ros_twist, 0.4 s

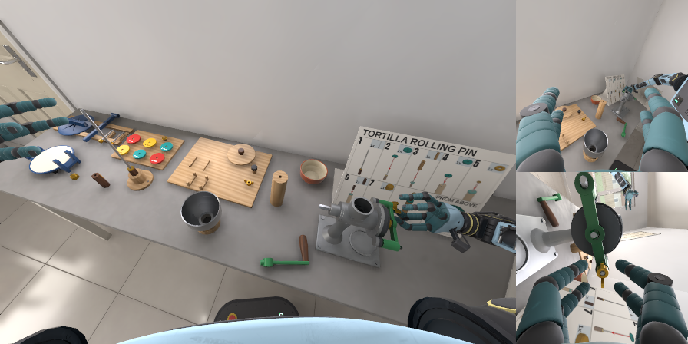R 347 -421 949, 35 94 -1, 16 -5 99, 36, tips 18 -26 131, 19 26 131, -19 26 131, -19 -26 131. L 412 347 1231, 34 -94 -7, -90 -34 26, 112, tips 19 66 131, 19 -66 131, -19 -66 131, -19 66 131. Base. Camera 127 -5 1441, 61 -4 -79, -7 -100 0

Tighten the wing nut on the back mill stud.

right_twist: {linear: {x: -0.004, y: -0.010, z: -0.002}, angular: {x: -0.46, y: -1.31, z: 0.01}}
right_gripper: {position: 0.036}
right_thumb: {thumb_x: 0.000, thumb_y: 0.000, thumb_z: 0.000}
right_index: {index_x: 0.000, index_y: 0.000, index_z: 0.000}
right_middle: {middle_x: 0.000, middle_y: 0.000, middle_z: 0.000}
right_ring: {ring_x: 0.000, ring_y: 0.000, ring_z: 0.000}
left_twist: {linear: {x: 0.000, y: 0.000, z: 0.000}, angular: {x: 0.00, y: 0.00, z: 0.00}}
left_gripper: {position: 0.112}
left_thumb: {thumb_x: 0.000, thumb_y: 0.000, thumb_z: 0.000}
left_index: {index_x: 0.000, index_y: 0.000, index_z: 0.000}
left_middle: {middle_x: 0.000, middle_y: 0.000, middle_z: 0.000}
left_ring: {ring_x: 0.000, ring_y: 0.000, ring_z: 0.000}
cmd_vel: {linear: {x: 0.000, y: 0.000}, angular: {z: 0.000}}
